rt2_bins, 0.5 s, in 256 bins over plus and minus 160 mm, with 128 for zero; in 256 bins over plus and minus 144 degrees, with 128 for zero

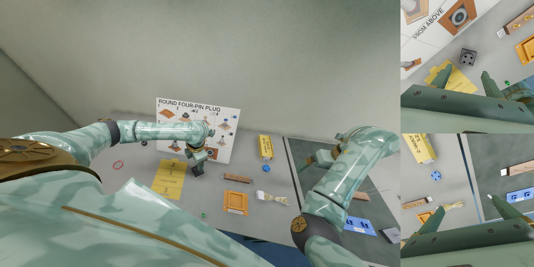R 500 -256 177, 0 1 -100, 25 -97 -1, 110. L 356 192 112, -1 0 -100, -55 -84 1, 68. Base. Head 28 50. Camera 104 36 670, 56 30 -77, 47 -88 0

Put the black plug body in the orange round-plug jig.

0 128 128 100 128 128 128 0 128 128 100 128 128 128 97 128 128 128 128 128
